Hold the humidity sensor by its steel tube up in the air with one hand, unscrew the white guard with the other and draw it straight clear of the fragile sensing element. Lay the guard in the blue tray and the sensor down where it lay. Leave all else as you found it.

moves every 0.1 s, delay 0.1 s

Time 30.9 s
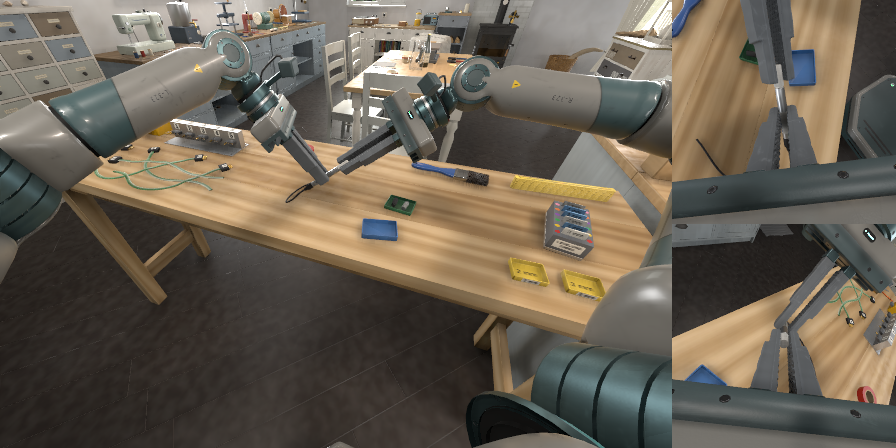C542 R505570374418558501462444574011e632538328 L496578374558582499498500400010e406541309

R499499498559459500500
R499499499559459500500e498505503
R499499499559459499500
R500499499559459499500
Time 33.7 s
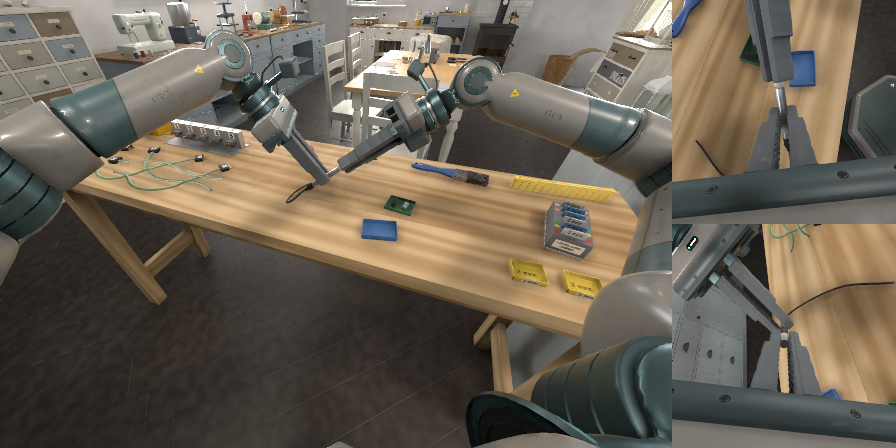C542 R505570373418558502547565560012e632550330 L497578374558582499498500400010e406541309

R500498498
hold
R499499498498501500500
R498499499492505500500
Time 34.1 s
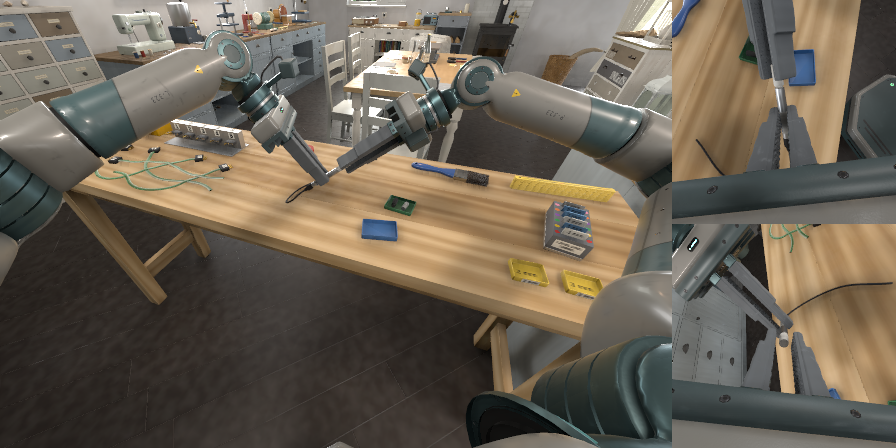C542 R505570373418558502547565560021e632550330 L496578373558582499498500400010e406541309

R497500499483511500500
R498500498469522500500
R499499498456532500500
R499499498447538500500e501494499
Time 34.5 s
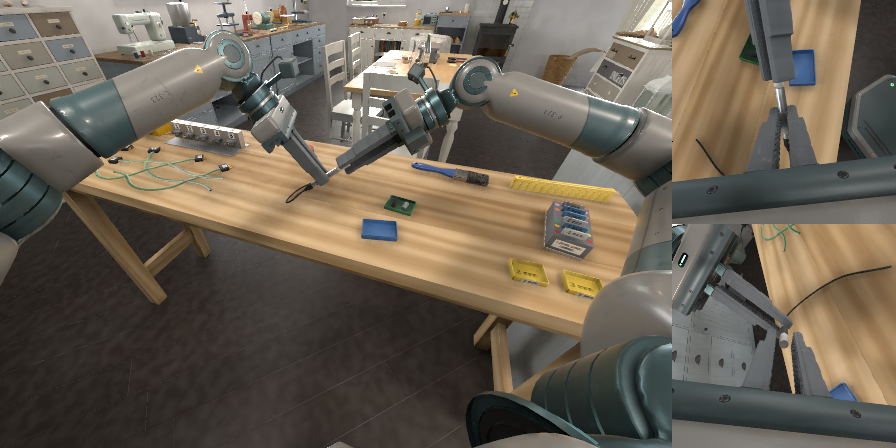C542 R505570374418558502555576535021e631549330 L496578374558582499498500400010e406541308

R499499499443540501500
R499499499442541501500
R500499499441541501500
R500498499441542500500e499493500
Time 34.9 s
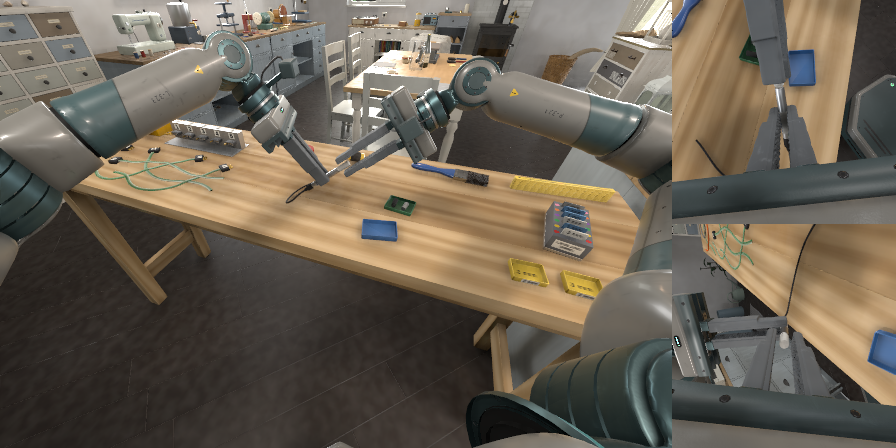C542 R505570374418558502551574457021e632548330 L496578374558582499498500400010e406541309

R500499498441542500500
R499498498442541500500
R499499498442541501500
R499499499442541501500
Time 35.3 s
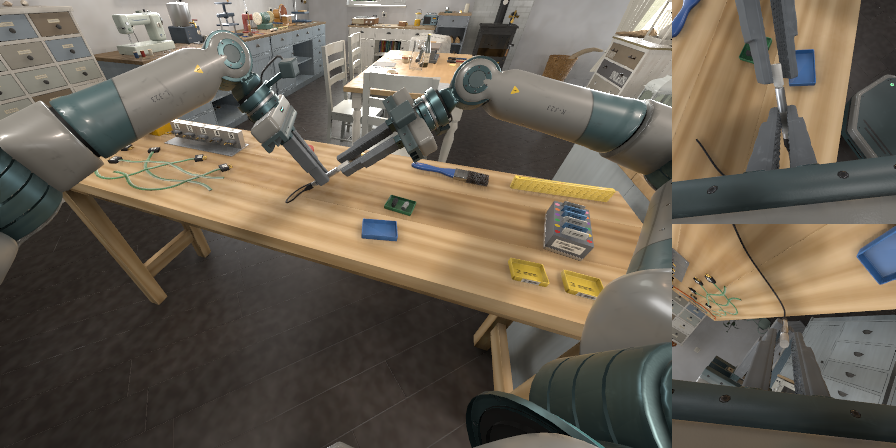C542 R505570373418558501515524404021e632545329 L496578373558582499498500400010e406541308

R500499499442542500500e500492499
R500499498442542500500
R499498498442542500500
R499499498441541501500
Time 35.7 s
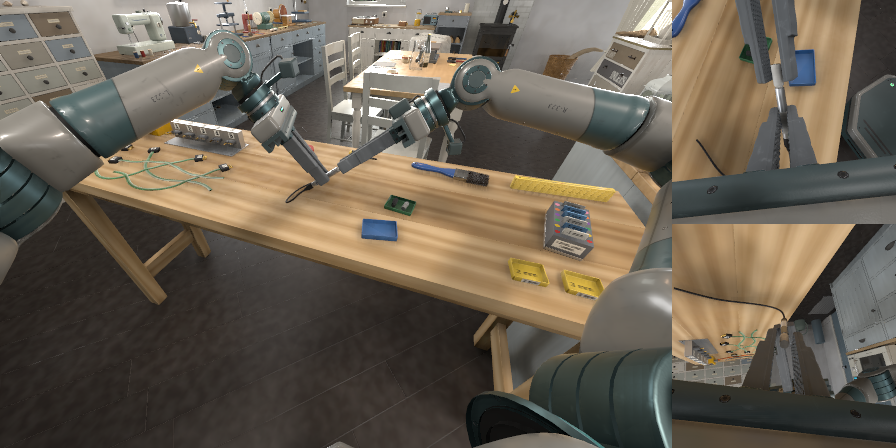C542 R505570373418558502464451421021e632543329 L496578373558582499498500400010e406541308

R500499499441541501500
R500499499441541501500e498492500
R500498499442541500500
R499498498442541500500
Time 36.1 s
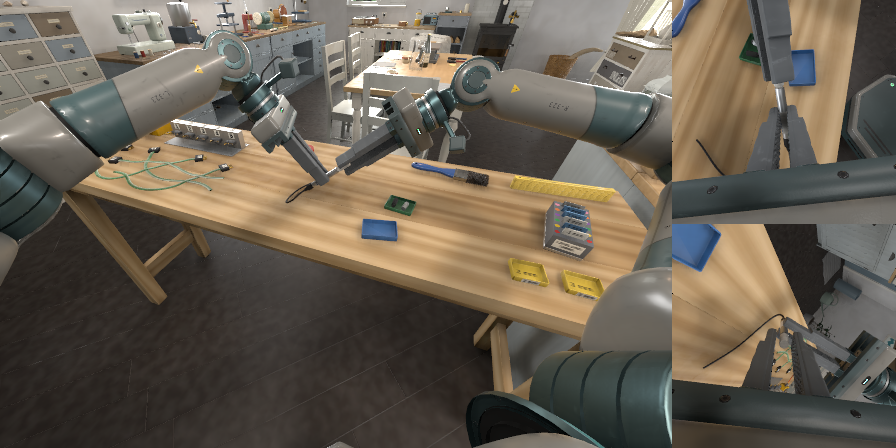C542 R505570374418557501444420481021e632541328 L496578374558582499498500400010e406541309

R499499498442542500500
R499499498442542500500
R500499499442541500500e499490499
R500499499441541500500
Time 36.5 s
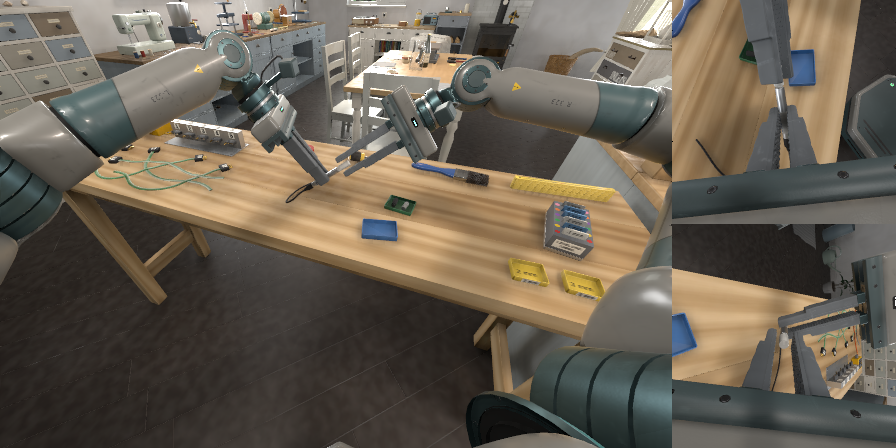C542 R505570373418557502455434560021e632539328 L496578374558582499498500400010e406541309

R500498499444539500500
R499499498457530500500
R499499498472520500500
R499499498486510500500
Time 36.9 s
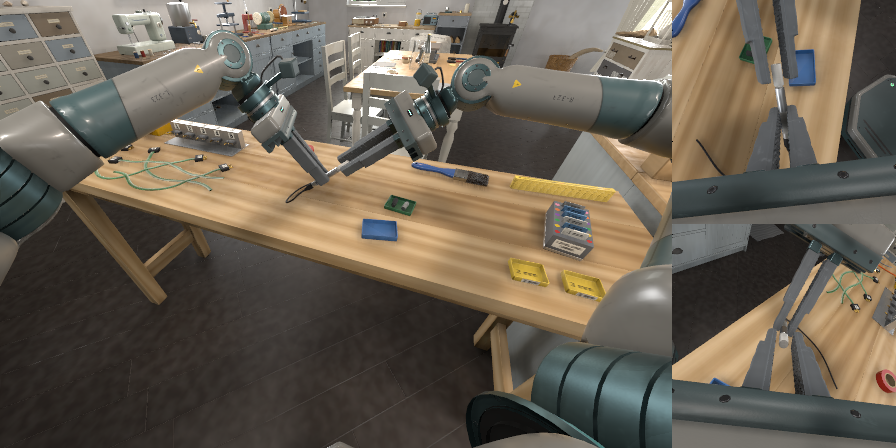C542 R505570373418558502492486599021e632536327 L496578374558582499498500400010e406541309

hold
hold
R500499499500500500479
hold
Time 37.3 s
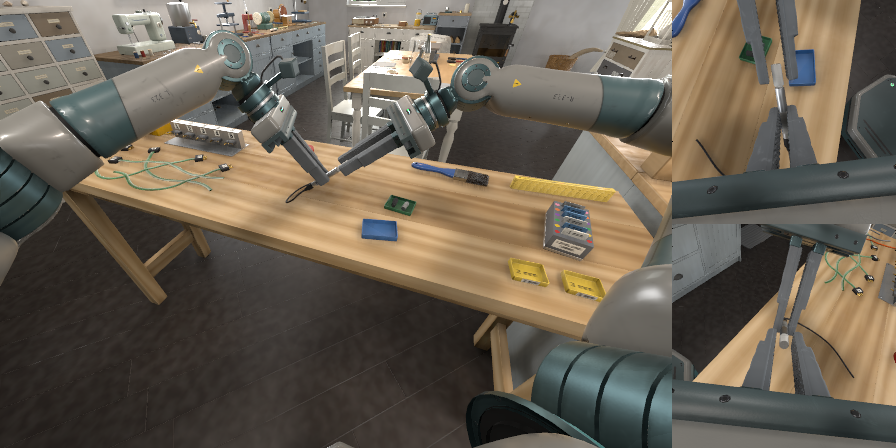C542 R505570373418558502495491599019e632536327 L496578374558582499498500400010e406541309

hold
hold
R500499498504497500500
R500499498521486500500
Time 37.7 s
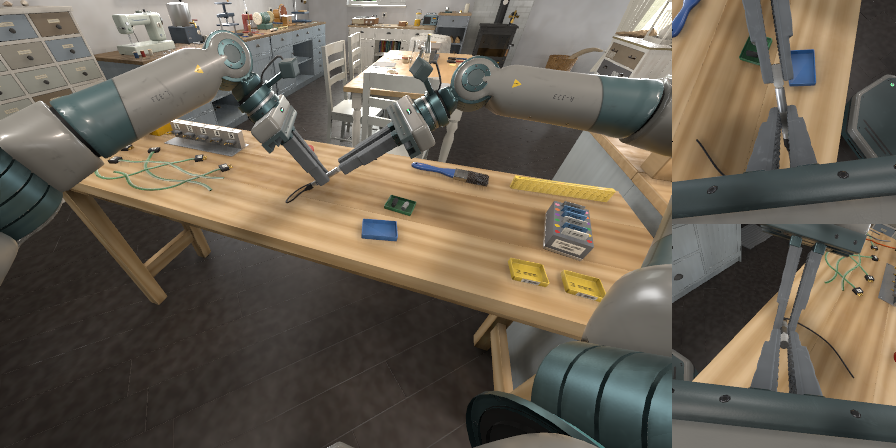C542 R505570373418557501493488599011e632536327 L496578374557582499498500400010e406541309

R500499498539473499500
R500499499552464499500e500506502
R500499499557460499500
R499499499558459499500
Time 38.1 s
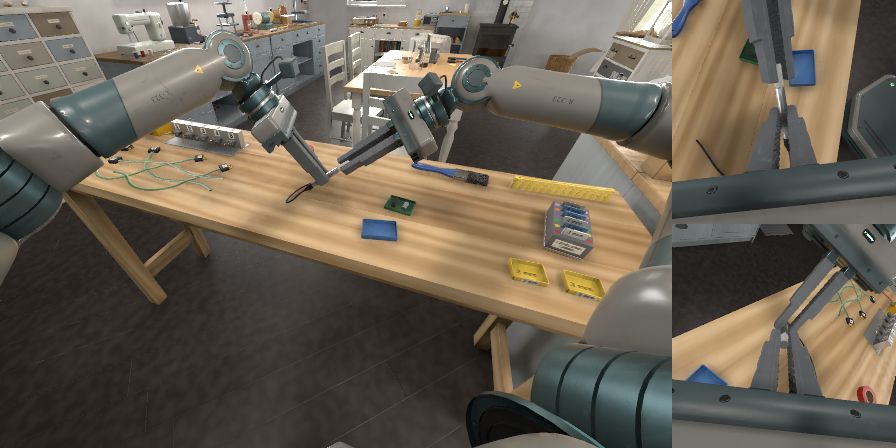C542 R505570373418558502462444574011e632538328 L496578374558582499498500400010e406541309

R500499499558459500500
R500499499559459500500
R500499499559459500500
R500498499559459500500e499505502
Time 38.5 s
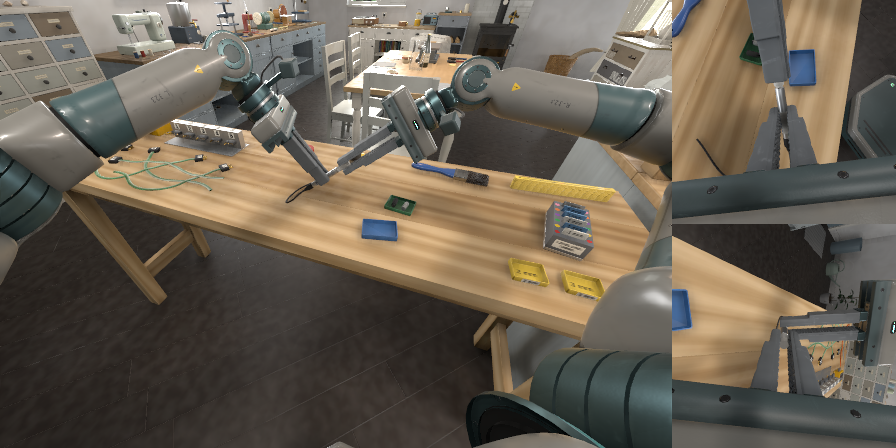C542 R505570373418558501443419490011e632541328 L496578374557582499498500400010e406541309

R499498499559459499500
R499498499559459499500
R499498499559459500500
R500499499559459500500
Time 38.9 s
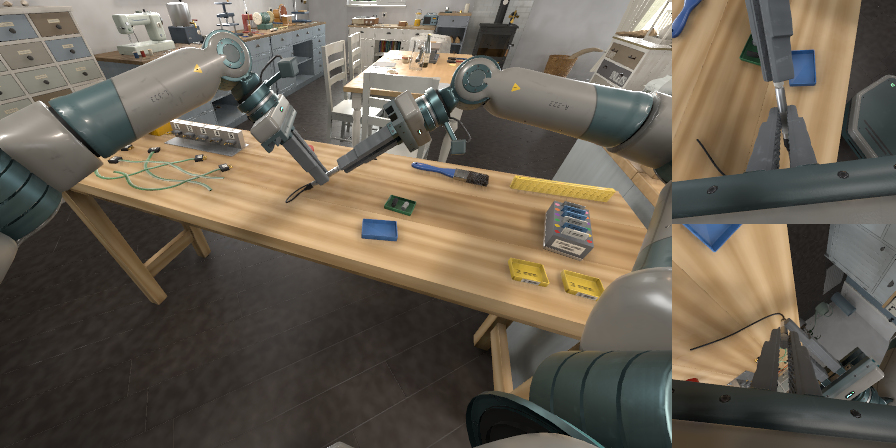C542 R505570373418558501465452419011e632543329 L496578374558582499498500400010e406541308

R500499499559459500500
R500498499559459500500e498503502
R499498498559459500500
R499498498559458500500
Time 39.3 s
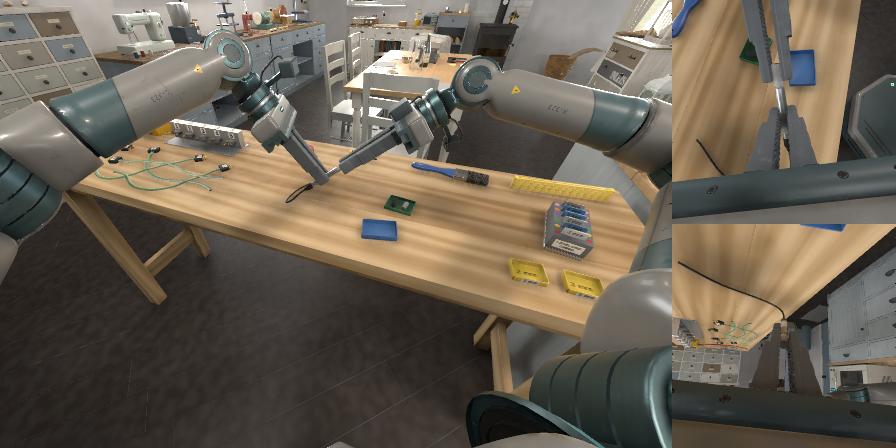C542 R505570373418558502504509400011e632545329 L496578374558582499498500400010e406541308

R499498498559458500500
R500498499559458500500
R500498499558459500500
R500498498558459500500
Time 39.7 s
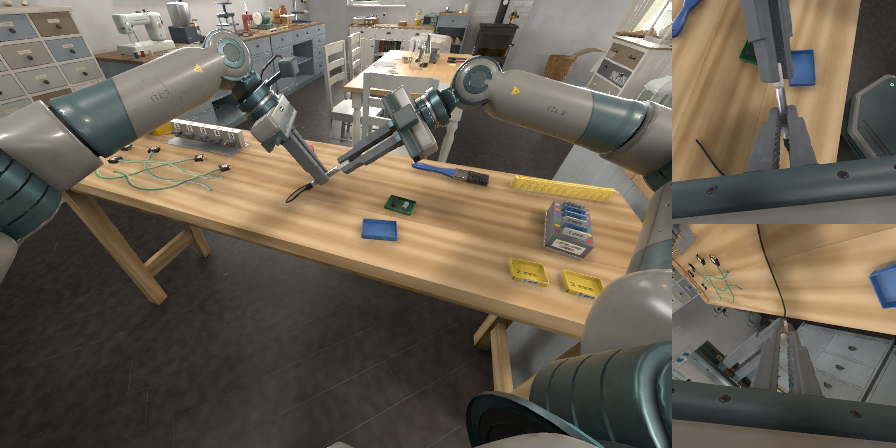C542 R505570374418558502549571449011e632547330 L496578373558582499498500400010e406541309

R499498498559459500500e498503502
R500498498559458499500
R501498498557460499500
R501498498550465500500
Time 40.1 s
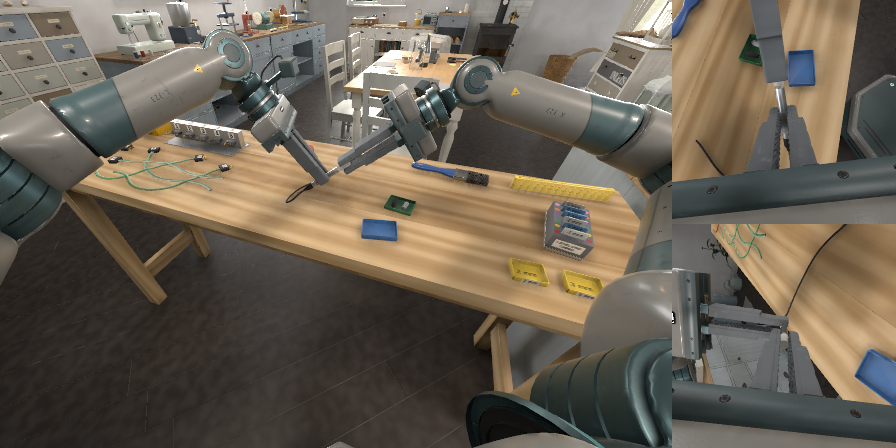C542 R505570374418558502557580519011e632548330 L496578373558582499498500400010e406541308

R501498498540472500500
R501497498525482500500
hold
hold
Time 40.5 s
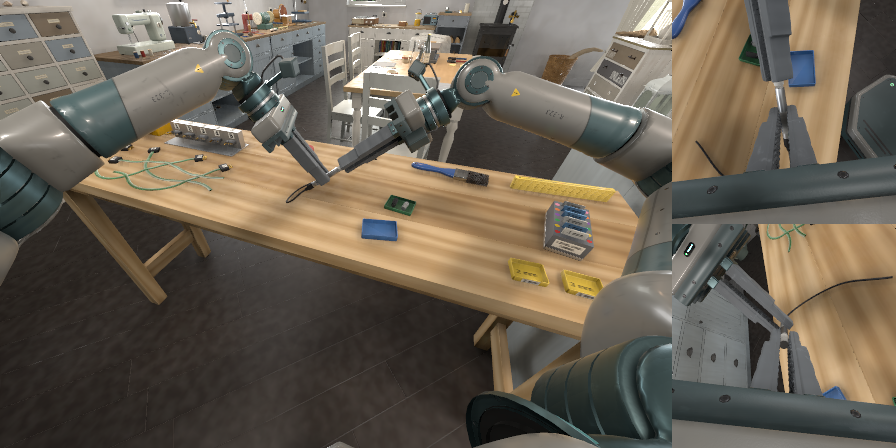C542 R505570373418558502547565559011e632550330 L497578373558582499498500400010e406541309

R501498499
hold
hold
R500499499500500500500
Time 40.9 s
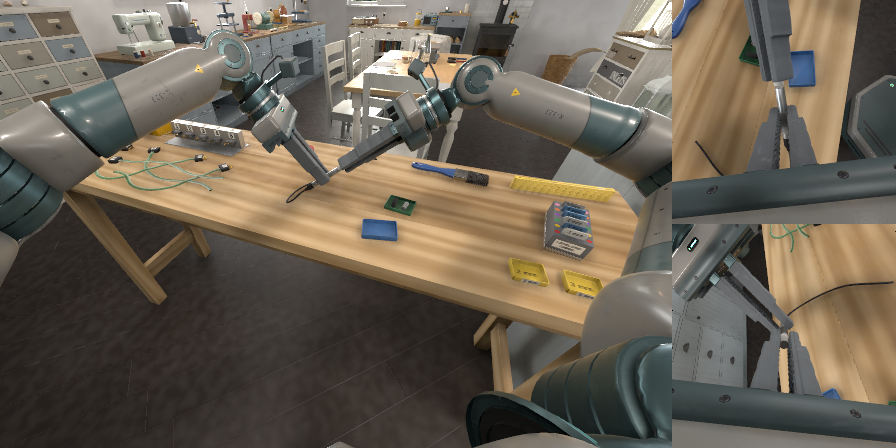C542 R505570374418558502547565560011e632550330 L497578373558582499498500400010e406541309

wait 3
R500498498
R500499498500500500500
hold
R500499499
hold
R500499499500500500510
hold
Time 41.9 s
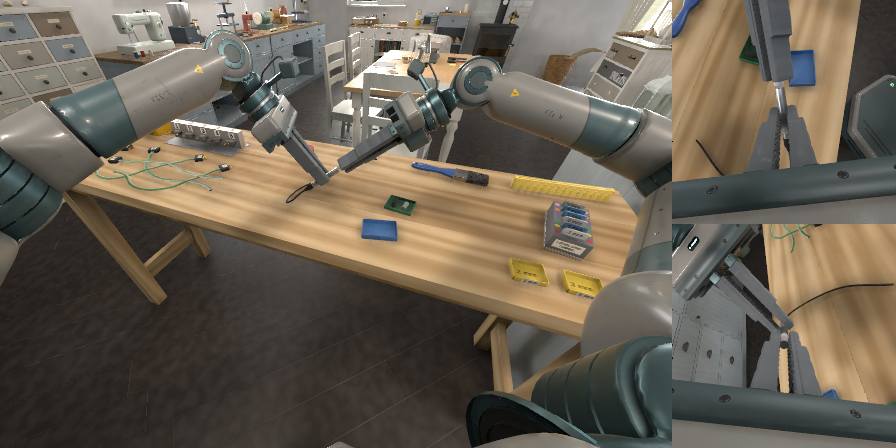C542 R505570374418558502547564561016e631550330 L496578374558582499498500400010e406541309

hold
hold
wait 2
R499498498492506500500
R499498498484512500500
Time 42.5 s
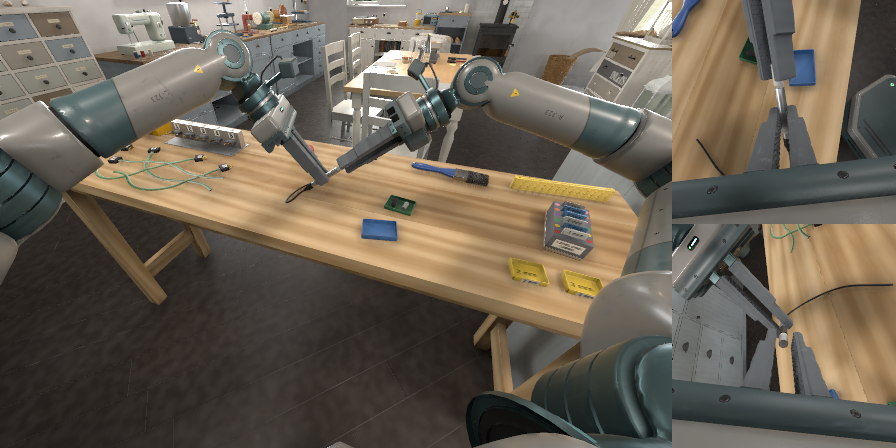C542 R505570374418558502547566559021e631550330 L496578374558582499498500400010e406541308

R499498498469522500500
R499499499456531500500
R499499499447537500500
R499499499443540501500
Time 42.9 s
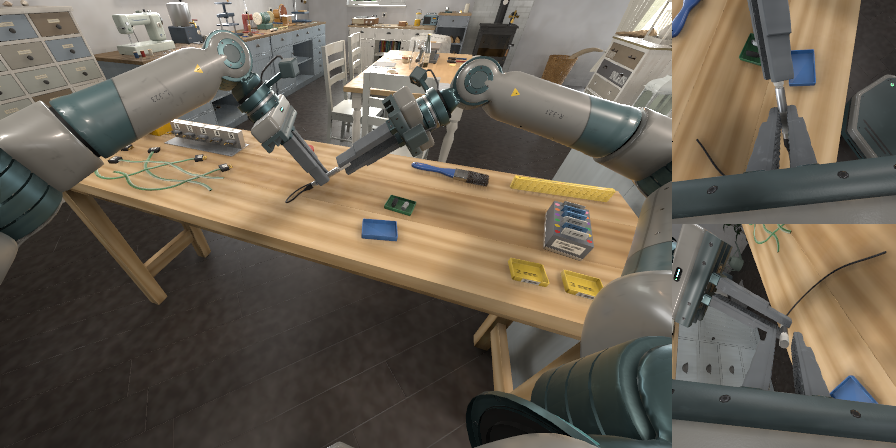C542 R505570374418558502557580518021e631549330 L496578374558582499498500400010e406541309

R499499498442541501500e500493499
R500499498442542501500
R500498498442541500500
R500498499441541500500
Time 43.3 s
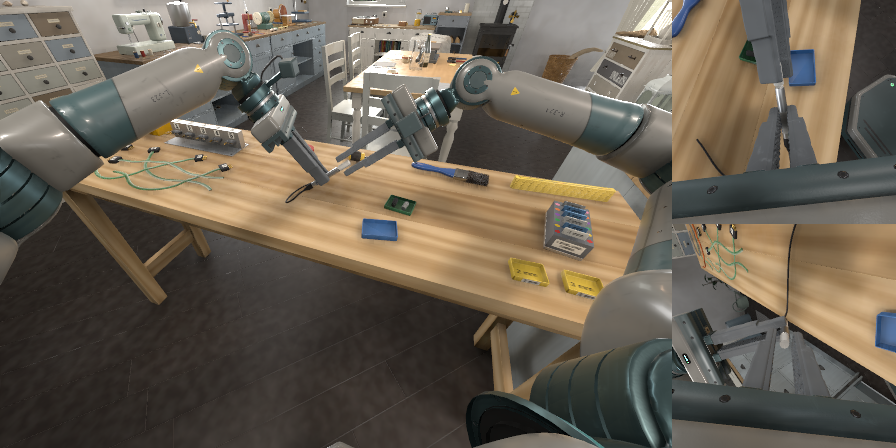C542 R505570373418558502545566440021e632547329 L496578373558582499498500400010e406541308

R499498499441541500500
R499499499441542500500
R499499498442542501500e500494499
R500499498442542501500
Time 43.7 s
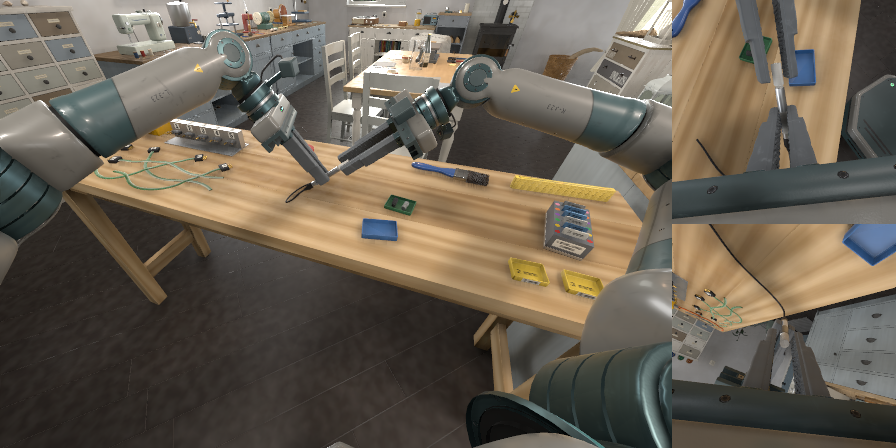C542 R505570374418558501504508400021e632545329 L496578374558582499498500400010e406541308

R500499498442541501500
R500499499442541500500
R499499499442541500500e499492500
R499499499441541500500
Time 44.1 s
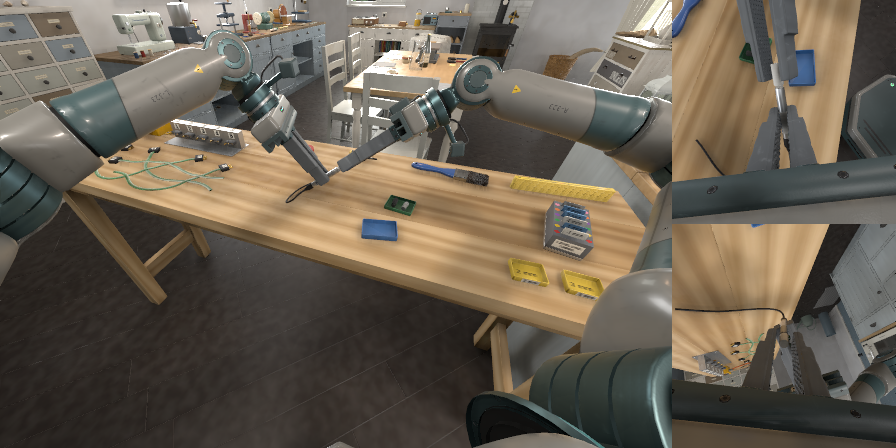C542 R505570374418558501456440433021e632544329 L496578374557582499498500400010e406541309

R499498498442542500500
R500499498442542500500
R500499498442542500500
R500499499441541501500e499491499
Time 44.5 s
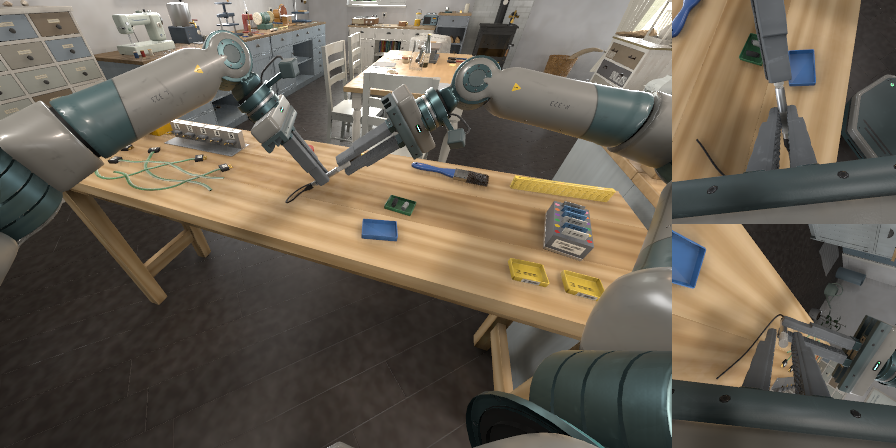C542 R505570373418558502442418500021e632541328 L496578373558582499498500400010e406541308

R499498499441541501500
R499498499442541500500
R499499498442541500500
R500499498444540500500
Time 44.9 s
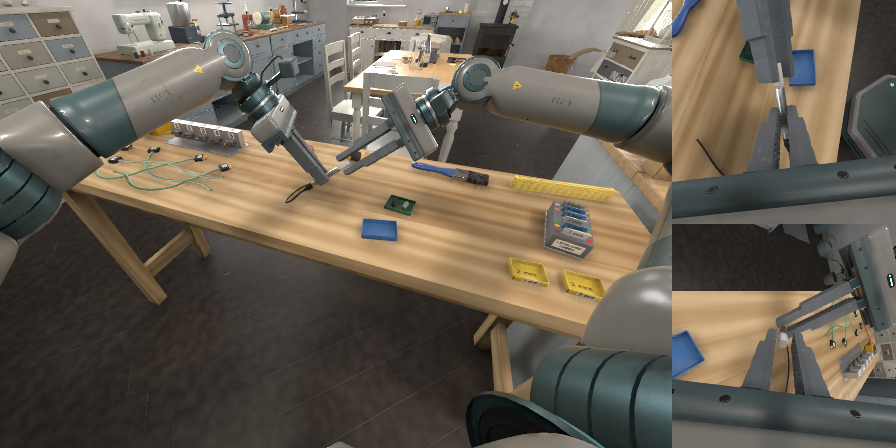C542 R505570374418557501462444574021e632538328 L496578374558582499498500400010e406541308

R500499498456531500500
R500499499470521500500
R499499499485511500500
hold
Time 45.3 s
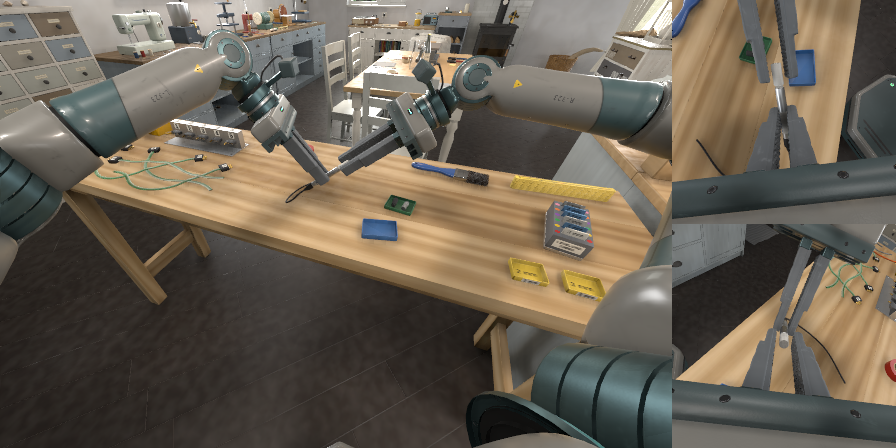C542 R505570374418558502493488599021e632537327 L496578374558582499498500400010e406541309

hold
R500498498500500500479
hold
R500499499500500500500
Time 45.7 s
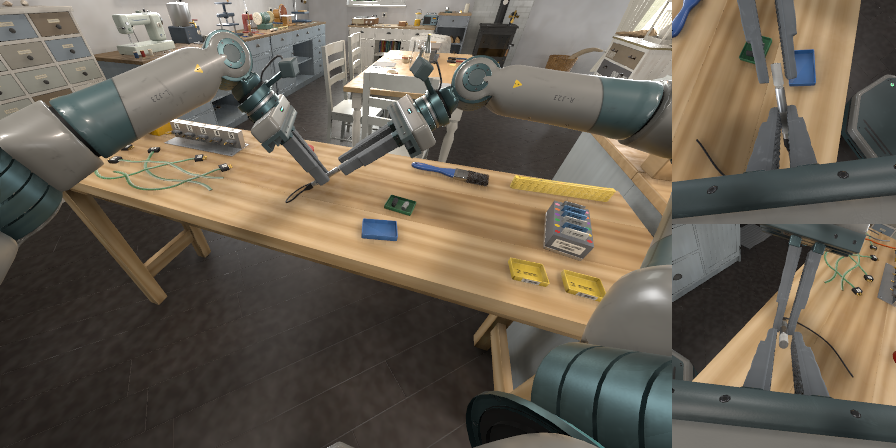C542 R505570374418557502496491599011e632537327 L496578374558582499498500400010e406541309

hold
R500499499503498500500
R500498498519487500500
R500498498537474499500e499503502
R500498498551464499500
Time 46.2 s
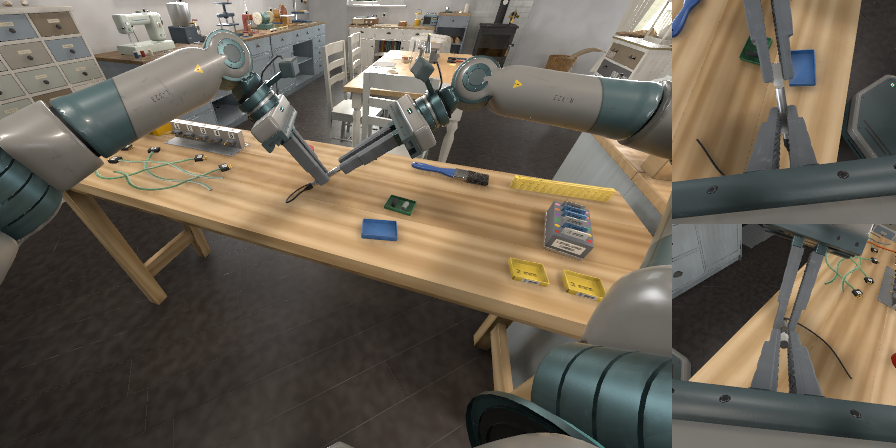C542 R505570373418557502488480597011e632538327 L496578374558582499498500400010e406541309

R499499499556460499500
R499499499558459500500
R500499499558459500500
R500499499559459500500e499505502
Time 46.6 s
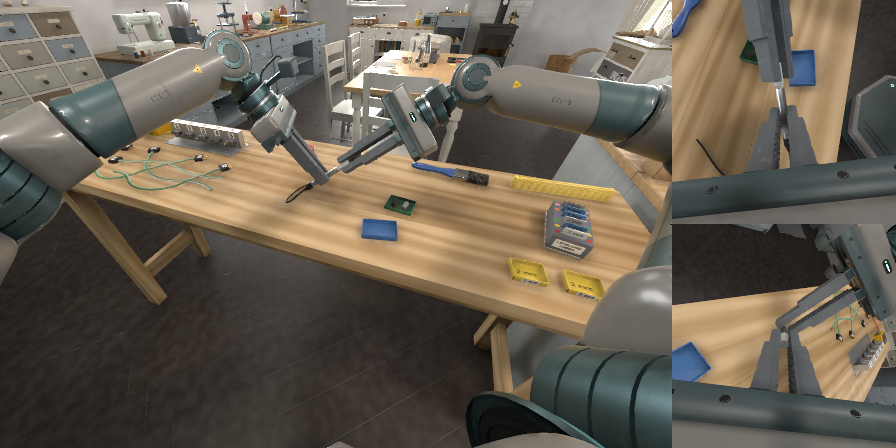C542 R505570374418558501451430552011e632540328 L496578374558582499498500400010e406541309

R500498499559459500500
R500498499559459500500
R500498499559459500500
R500498499559459500500
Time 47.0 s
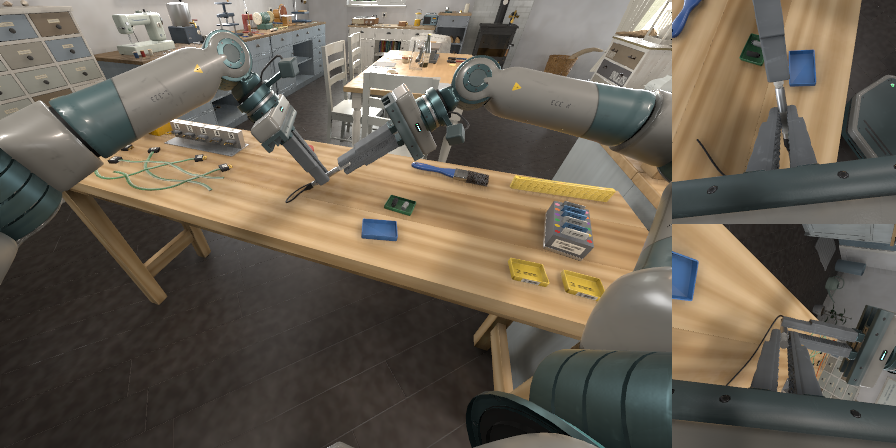C542 R505570373418558501444422472011e632542329 L496578374558582499498500400010e406541308

R500498499559459500500
R500498499559459500500
R499498499559459500500e499505502
R499498499559459500500
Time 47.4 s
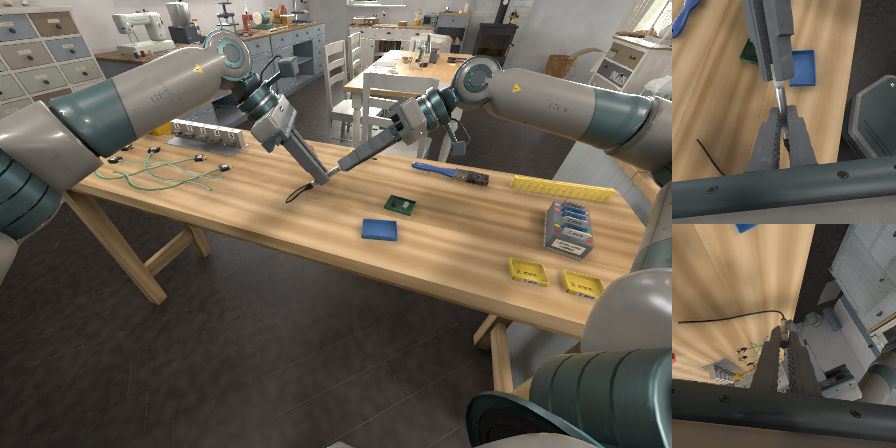C542 R505570373418558501480473406011e632545329 L496578374558582499498500400010e406541308

R499498499559459500500
R500498498559459500500
R500498498559459500500
R500498499559458500500e500504501
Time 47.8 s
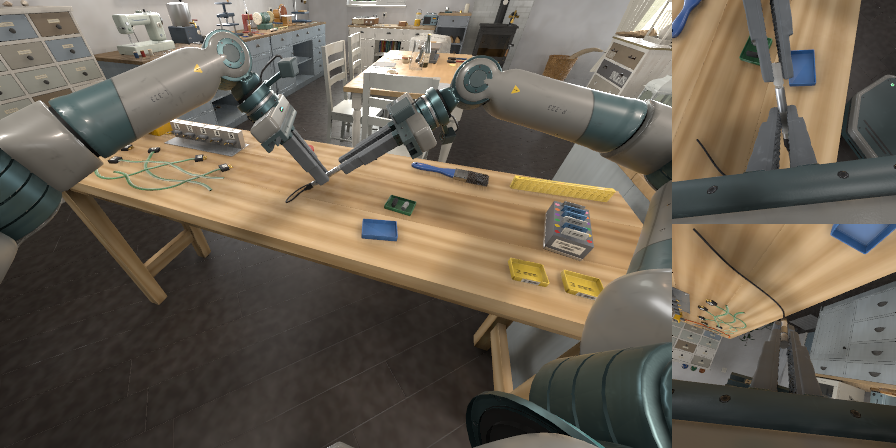C542 R505570374418558502521532407011e632547329 L496578374558582499498500400010e406541309

R500498499559458500500
R499498499559458500500
R499498498559459500500
R500499498559459500500
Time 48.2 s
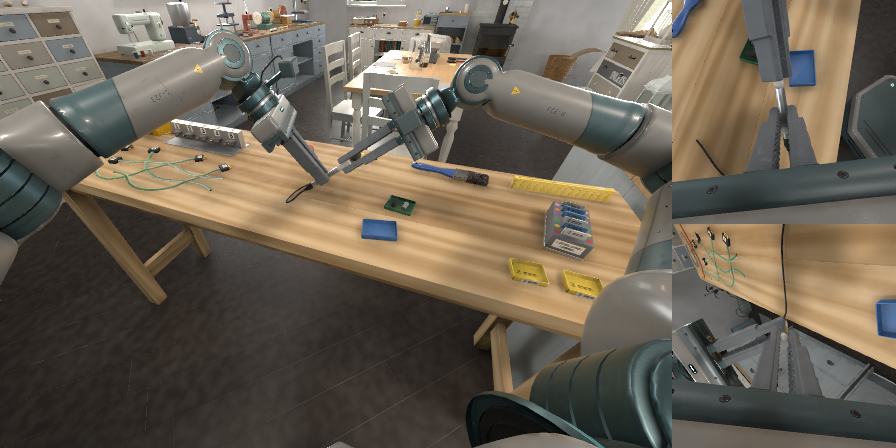C542 R505570374418558501554577466011e632548330 L496578374558582499498500400010e406541308

R500499498557460499500
R500499498551464499500e498502502
R499499499541471499500
R499499499526481500500
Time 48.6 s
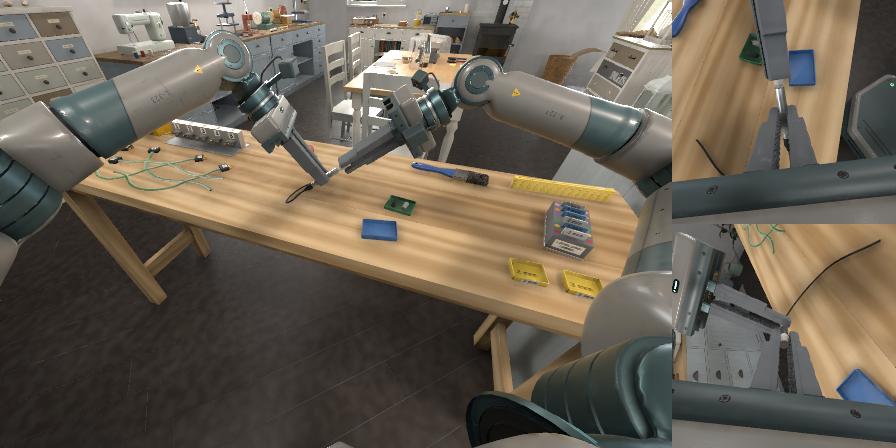C542 R505570373418558502553574542011e632550330 L496578373558582499498500400010e406541309

R499499499513491500500
R499499498505497500500
hold
hold
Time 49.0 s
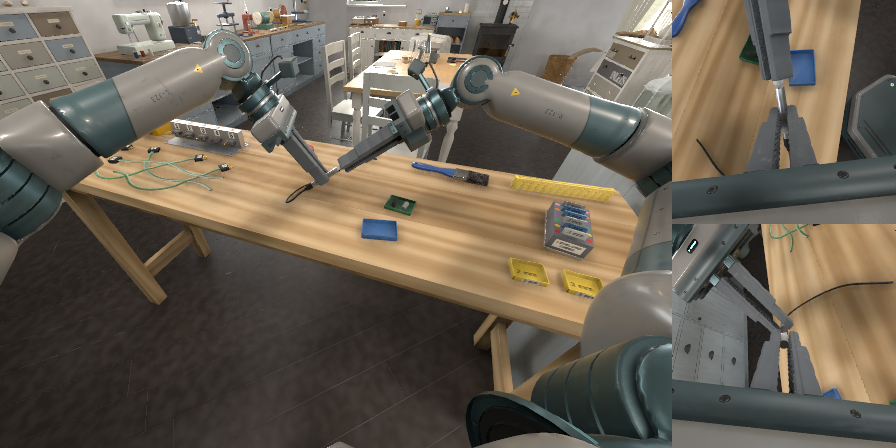C542 R505570374418558502547565559011e631550330 L496578374558582499498500400010e406541308

hold
R500499499
hold
R501498499
hold
R501497499
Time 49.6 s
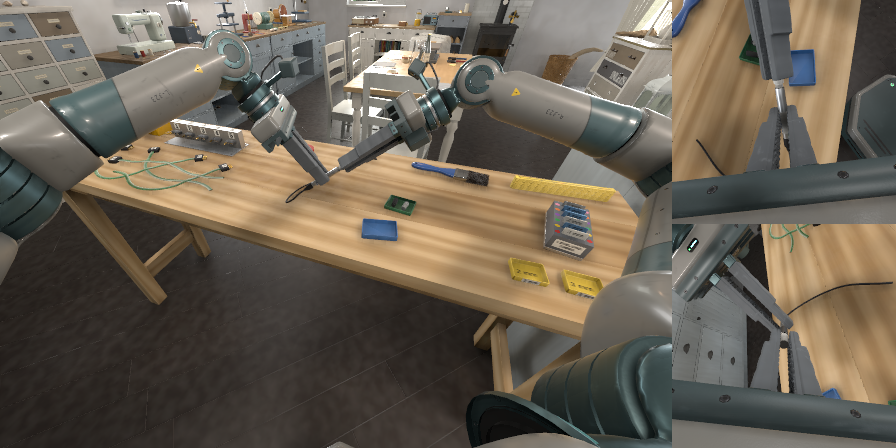C542 R505569374418558502547565560011e632550330 L496578374558582499498500400010e406541309

R502497498
R502497498
R503497498
R503496499
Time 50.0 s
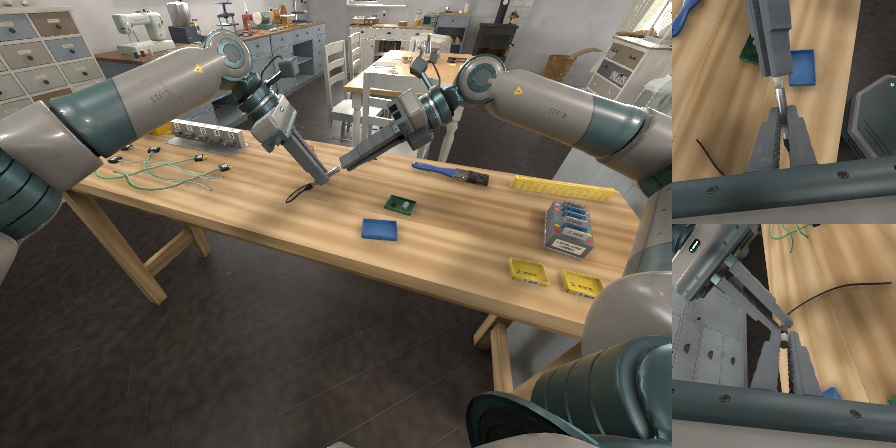C542 R506569373418558502547565560011e632550329 L496578373558582499498500400010e406541309

R504495499
R505495499
R506495498
R506495498
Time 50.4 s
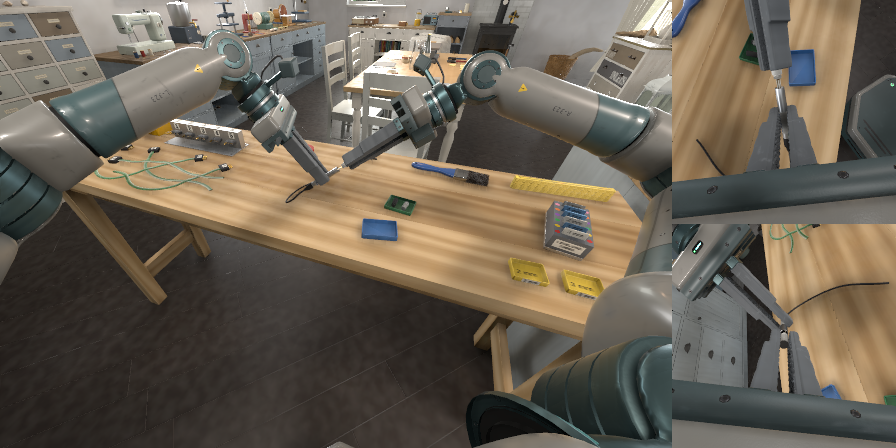C542 R508568374418558502547565560011e633550329 L496578374558582499498500400010e406541309

R506495498
R505494499
R505494499
R504495499
